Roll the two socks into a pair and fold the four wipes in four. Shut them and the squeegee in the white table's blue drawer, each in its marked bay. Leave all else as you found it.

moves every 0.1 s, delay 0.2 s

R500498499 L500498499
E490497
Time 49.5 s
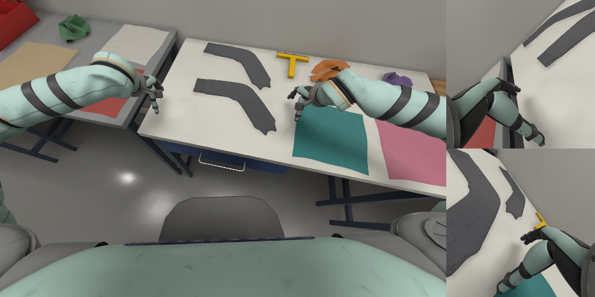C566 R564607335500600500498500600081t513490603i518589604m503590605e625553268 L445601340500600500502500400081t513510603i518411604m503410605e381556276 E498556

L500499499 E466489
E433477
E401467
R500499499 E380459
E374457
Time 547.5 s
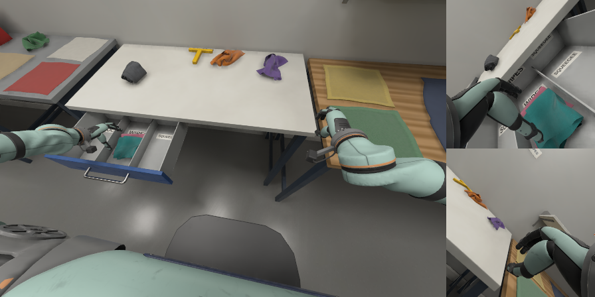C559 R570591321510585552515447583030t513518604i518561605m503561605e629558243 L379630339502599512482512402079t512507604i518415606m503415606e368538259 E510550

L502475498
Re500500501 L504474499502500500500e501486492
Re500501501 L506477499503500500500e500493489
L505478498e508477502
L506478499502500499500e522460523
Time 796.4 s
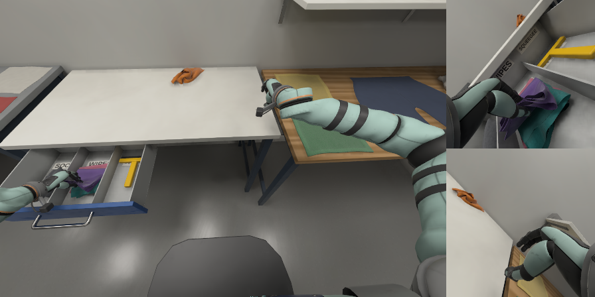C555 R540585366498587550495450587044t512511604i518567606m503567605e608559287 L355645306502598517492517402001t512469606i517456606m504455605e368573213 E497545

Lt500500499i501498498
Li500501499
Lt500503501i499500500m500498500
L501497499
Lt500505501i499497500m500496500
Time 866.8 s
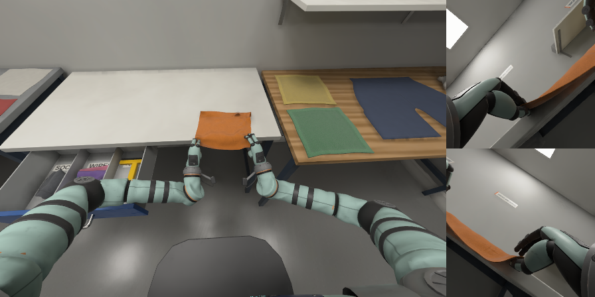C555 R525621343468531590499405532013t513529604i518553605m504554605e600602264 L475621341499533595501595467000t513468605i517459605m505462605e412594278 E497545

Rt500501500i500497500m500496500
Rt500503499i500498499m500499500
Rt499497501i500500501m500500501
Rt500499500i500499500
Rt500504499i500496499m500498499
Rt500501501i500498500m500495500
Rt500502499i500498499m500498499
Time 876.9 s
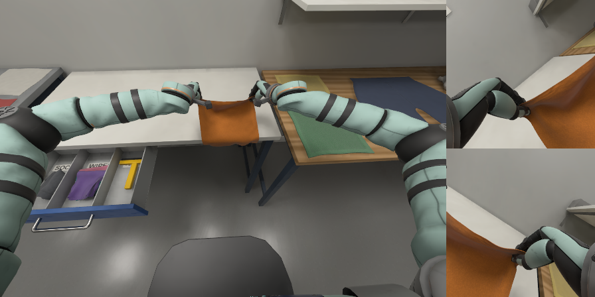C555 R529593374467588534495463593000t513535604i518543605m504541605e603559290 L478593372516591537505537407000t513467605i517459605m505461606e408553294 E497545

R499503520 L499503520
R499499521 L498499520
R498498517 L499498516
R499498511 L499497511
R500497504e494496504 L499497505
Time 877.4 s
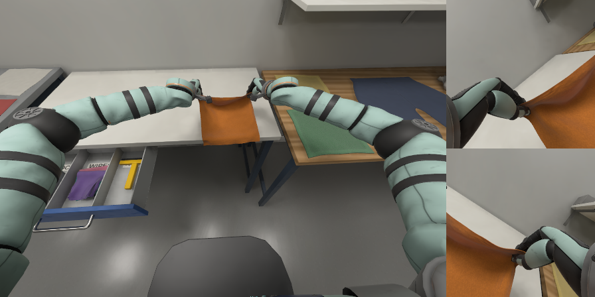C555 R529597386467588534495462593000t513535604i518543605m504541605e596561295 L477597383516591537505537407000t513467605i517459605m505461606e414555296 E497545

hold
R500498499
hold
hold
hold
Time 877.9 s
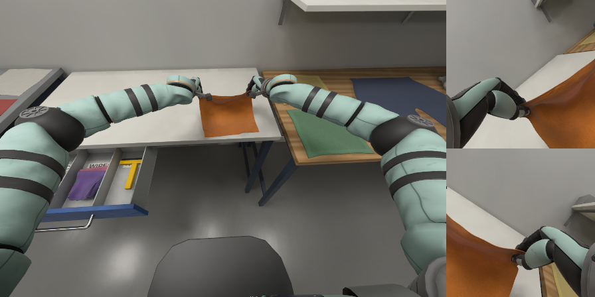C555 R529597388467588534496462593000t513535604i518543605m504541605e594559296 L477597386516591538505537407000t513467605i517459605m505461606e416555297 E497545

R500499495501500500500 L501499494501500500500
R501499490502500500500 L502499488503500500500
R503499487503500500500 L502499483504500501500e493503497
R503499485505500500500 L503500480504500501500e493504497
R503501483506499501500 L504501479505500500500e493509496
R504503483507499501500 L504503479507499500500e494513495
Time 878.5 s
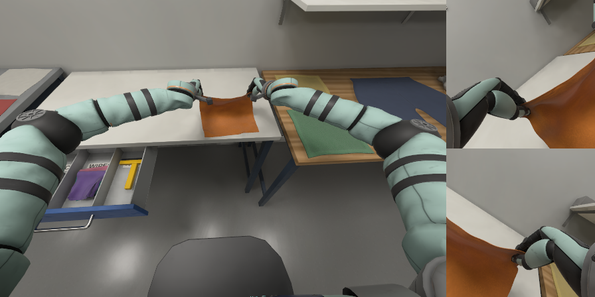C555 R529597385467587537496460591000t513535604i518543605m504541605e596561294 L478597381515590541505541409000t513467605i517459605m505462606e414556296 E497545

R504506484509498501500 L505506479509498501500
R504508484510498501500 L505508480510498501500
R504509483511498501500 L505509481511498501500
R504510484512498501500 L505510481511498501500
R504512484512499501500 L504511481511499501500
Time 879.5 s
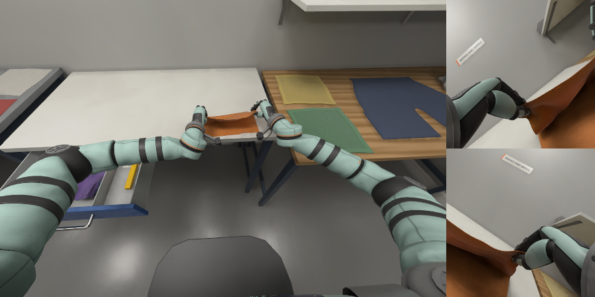C555 R534606370463567564493429570000t513535604i518542605m504540605e605589273 L483606362510570571507571430000t513468605i517460605m505462605e411577289 E497545

R502514487510499502500 L503514485510499501500
R502514487509499501500 L502514486509499501500
R501511490507500500500 L500512489506500501500
R500508493504500500500 L500508493504500500500e504505498
R499504496502500500500
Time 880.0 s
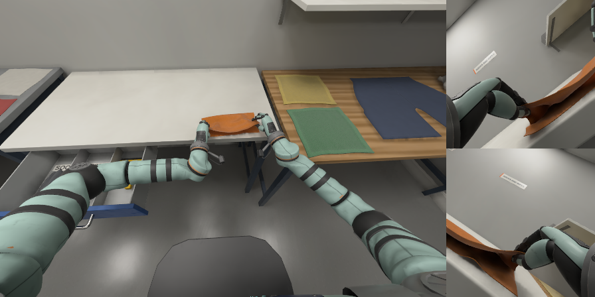C555 R535614363459553574494417556000t513535604i518542605m504540605e596608257 L485614354508555583507583445000t512468605i517460605m505462605e414589283 E497545

Rt502514494 L500500498
hold
hold
hold
hold
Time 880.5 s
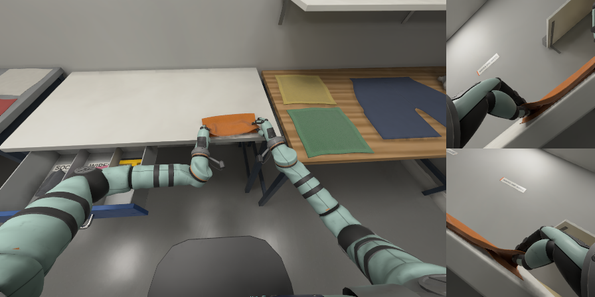C555 R535617361459550576494415553000t513535604i518542605m504540605e590614252 L485617353508552585507585448000t512468605i517460605m505462605e415590283 E497545

R499497499 L499498500
R499496499
L499498500
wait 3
R500497498501504499500 L499499498
R501498497501507497500 L498499498
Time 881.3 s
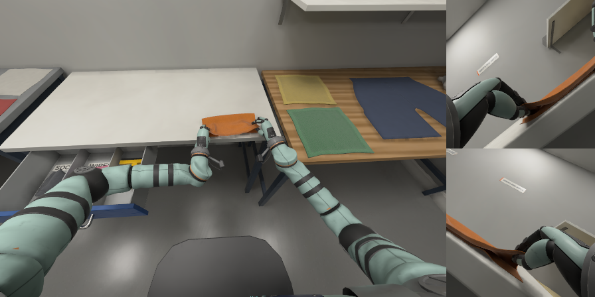C555 R535616361460550576494415553000t513535604i518542605m504540605e590614252 L485616353508552585507585447000t512468605i517460605m505462605e415590283 E497545

R500499497500508496500 L498499498
R500499497500507496500e502497504 L498499498
R500498498500504498500
R500498499
hold
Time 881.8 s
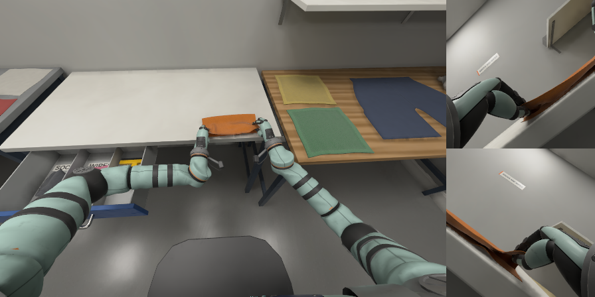C555 R536617361471552580495415553000t513535604i518542605m504540605e592613253 L484617353508552585507585447000t512468605i517460605m505462605e414590282 E497545

hold
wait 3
R500499499
hold
hold
hold
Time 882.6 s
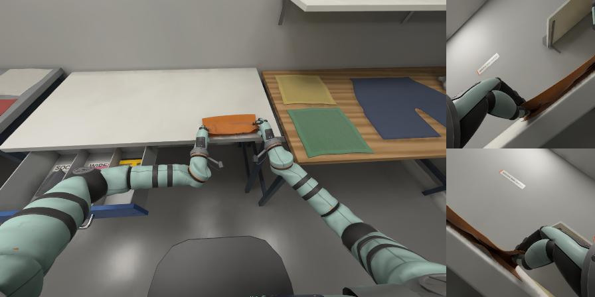C555 R536617361472552581495415553000t513535604i518542605m504540605e592613253 L484617353508552585507585447000t512468605i517460605m505462605e414590282 E497545

Rt501513495i499491496m500496498 Lt502481492i499510495m499504497
Rt501507498i499497498m500500499 Lt501488496i500504498m499499499
Rt500499500i499503500m499505500 L500498499t500497498i500496500m499493500
Rt500497500i499504500m499506500 Lt500500499i499491501m500491500
Rt500496501i500503500m499506500 Li499494500m500492500
Rt500497501i500502500 Lt501502500i499495500
R500497499t500496500i500504500m500504500 Lt500504500i500496500m500496500
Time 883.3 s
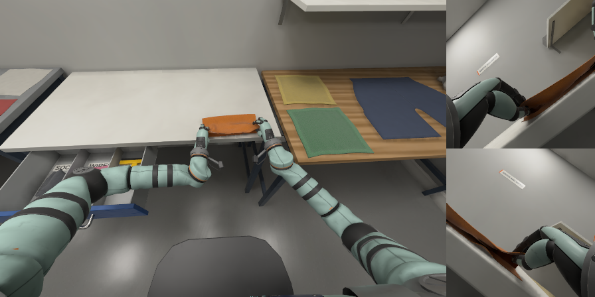C555 R536617361472552581495415553000t513534604i517546605m503544605e592613253 L484617353508552585507585447000t512467604i518456605m503456605e414590282 E497545

Rt500497500i500503500 L499498499i500498500
L499497499
R499498499
Rt500497500i500503500m500502500 L500498499t500503500i500497500m500497500
R500497499 L500498499
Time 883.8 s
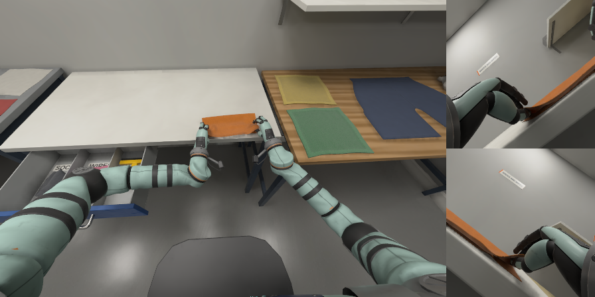C555 R536617361472552581496415553008t513529604i518550605m503550605e592613253 L484616353508552585507585447008t512471604i518450605m503450605e414590282 E497545

R500497499t500497500i500503500m500503500 Lt500503500i500497500m500497500
hold
L500498499
hold
hold
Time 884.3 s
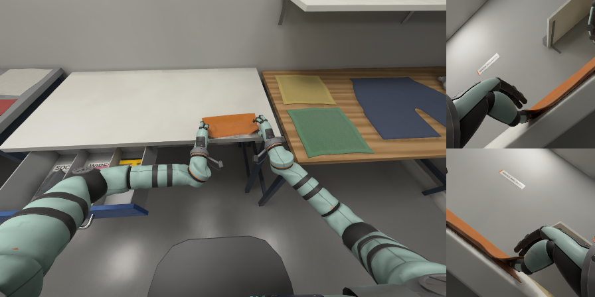C555 R536616361472552581495415553015t512526604i518553605m503553605e592612253 L484616353508552585507585447015t512474604i518447605m503447605e414590283 E497545

hold
R505497499500502499500 L494498498
R512497500500504498500 L488498498
R517497501499506497500 L483498498
R520497501498508496500 L480498498
R517497501499508496500 L481497498e485492497
R512496501499507496500t500497500i500503500m500503500 L483497497t500502500i500498500m500498500e487492498
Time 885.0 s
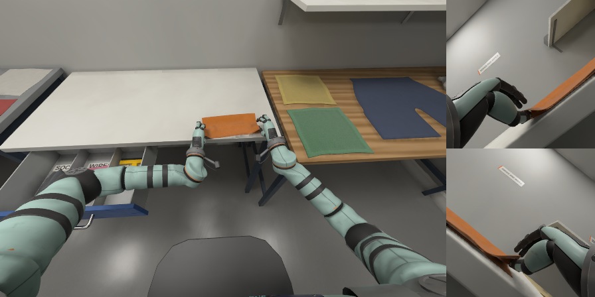C555 R541616361478553582496416554015t512526604i518553605m503553605e594612252 L480616352508552585507585447015t512475604i518447605m503447605e410589281 E497545

R506495500497505497500 L486497498499500501500
R502495500496502499500 L489496498498501501500t500503500i500497500m500497500
R501494500495501499500t500496500i500504500m500504500 L490495498497501500500t501503500i500497500
R501492500495501499500i500503500m500503500 L491495498497501500500t501503500i500497500m500497500
R501492500495501499500t500495500i500505500m500505500 L491494499497500500500t500503500i500497500m500497500
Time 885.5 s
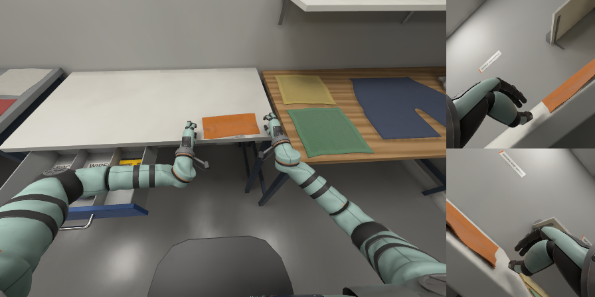C555 R547615362489558581497419558020t512523604i518556605m503556605e597609254 L471615352508554584506584446019t512476604i518445605m503445605e403585280 E497545

R500491500495500500500t501497500i500502500m500502500 L492493499497500500500t500503500
R500490500495500500500t501495500i500505500m500505500 L492492498498501500500t500503500i500497500m500497500
R501490500495501499500t500497500i500502500m500502500 L493492498498501500500t500503500
R500488500496501499500t500494500i500506500m500506500 L494492499497501500500t500504500i500496500m500496500
R500488499495500499500t500497500i500502500m500502500 L495491499497501500500t500503500
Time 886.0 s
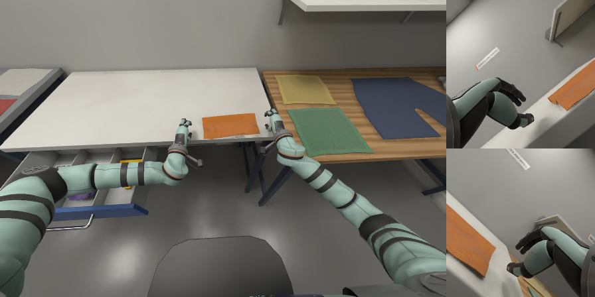C555 R548611362491566575497425566031t513518604i518561605m503561605e601605258 L466613351509558581505581441028t513481604i518441605m503441605e397581278 E497545

R500487499495500499500t500494500i500506500m500506500e507487512 L496490498497501500500t500504500i500496500m500496500e495488502
R500487500496501499500t500498500i500502500m501502500 L497490498e496488503
R500489499496501499500t500495500i500505500m501505500 L499492499498500500500t500503500i500498500e498492502
R500492499497500500500 L499493500
hold
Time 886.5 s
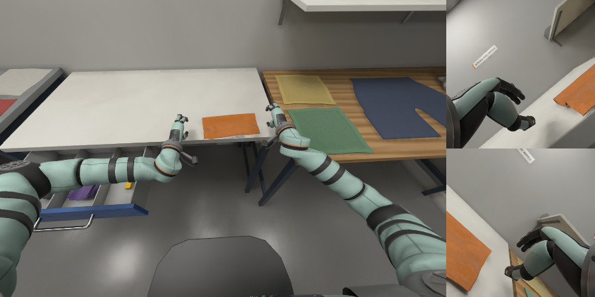C555 R548606362493572569496431572044t513511604i518568605m503568605e604599263 L464609351510562578504578437037t512485604i518435605m503435605e394575279 E497545

R500497499
hold
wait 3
L500499498
hold
hold
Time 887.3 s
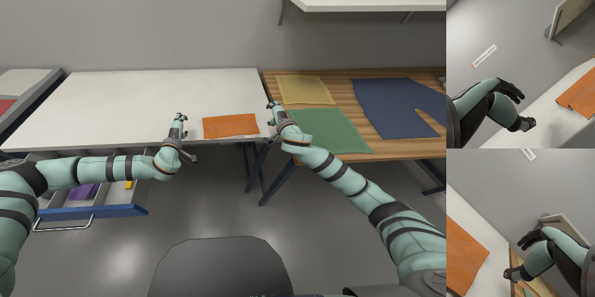C555 R548604362493574567496433574050t512508604i518571605m504571605e605598264 L464607351510563577504577436040t512487604i518435605m503435605e393574279 E497545

L501498499
hold
hold
R498497499498499499500t500498500i500501500m500501500
R496496499496499499500i500502500m500502500
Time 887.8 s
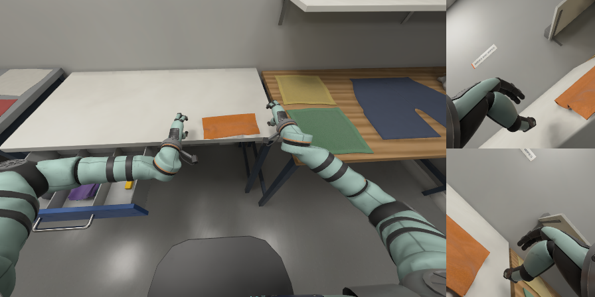C555 R548604362493574567496433574050t512508604i518571605m504571605e605598264 L464607351510563577504577436040t512487604i518435605m503435605e393574279 E497545

R494496499494499499500t500496500i500504500m500504500
R492495499493498499500t500498500i500502500m500502500
R491495499492497499500t500495500i500505500m500505500
R491496499492497499500t500497500i500502500m500502500
R491496499492498499500t500494500i500505500m500505500
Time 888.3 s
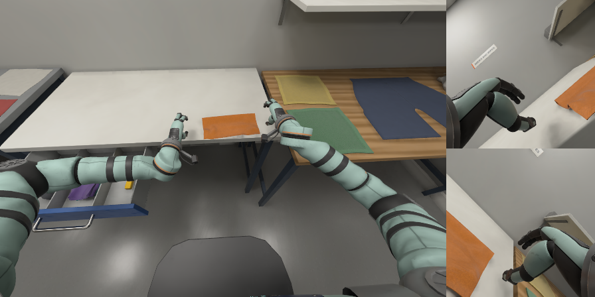C555 R545603362492580559493441580056t512505604i518574605m504574605e605595268 L464607351510563577504577436040t512487604i518435605m503435605e393574279 E497545

R491496499492498499500t500497500i500502500m500502500
R491496499492497499500t500494500i500506500m500506500
R490497499492497499500t500498500i500503500m500503500
R490497499492498499500t500495500i500506500m500506500
R490497499492498499500t500497500i500503500m500503500
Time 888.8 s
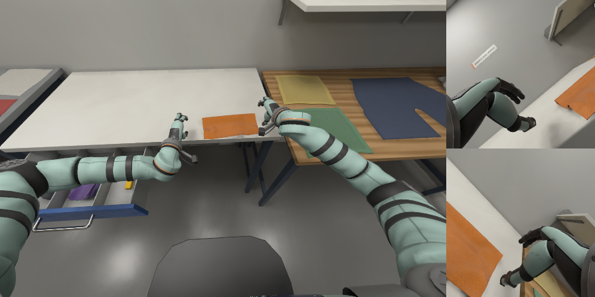C555 R540602362491589545488454588070t512498605i518581605m504580605e603590274 L464607351510563577504577436040t512487604i518435605m503435605e393574279 E497545

R489497499492497499500t500495499i500505499m500506500
R489497499492497499500i500502499m500503500
R490498499492496499500t501495499i500504499m500505500
R489498499493494498500
R488498499495490498500
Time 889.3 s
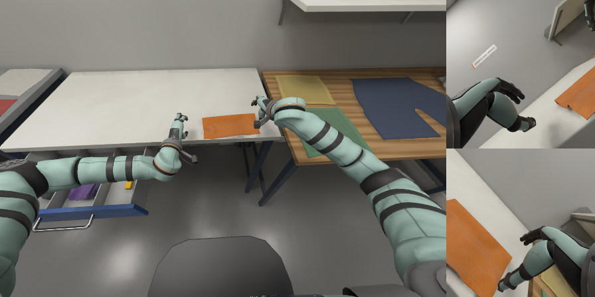C555 R534602361491595531483468593081t512492604i518587605m504587605e600586281 L464607350510563577504577436040t512487604i518435605m503435605e393574279 E497545

R488499499496485497500
R487500500497484497500
R486500500497484497500
R485502500497483497500
R485503500497483497500
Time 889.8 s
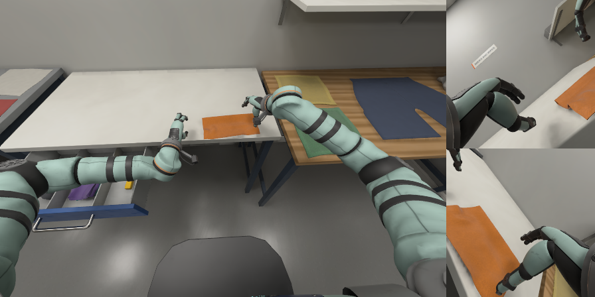C555 R527603361491598520459478589081t513489603i518589604m504590605e598581286 L464607350510563577504577436040t512487604i518435605m503435605e393574279 E497545

R485502500497484497500
R486503500496484497500
R486504500496484497500
R486504500497484497500
R487504500497483497500
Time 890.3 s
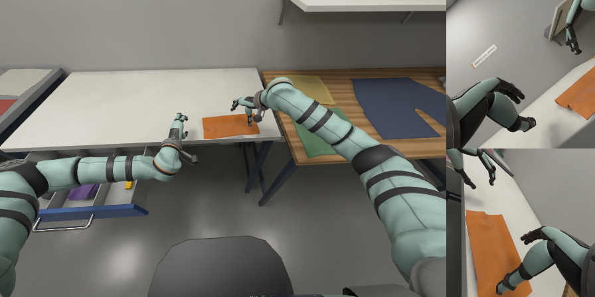C555 R519605362492599510432487572081t513489603i518589604m504590605e593577291 L464607350510563577504577436040t512487604i518435605m503435605e393574279 E497545

R489505501497483497500
R490505501498484497500
R491506500499484498500
R492508500500483499500
R492510501500483499500
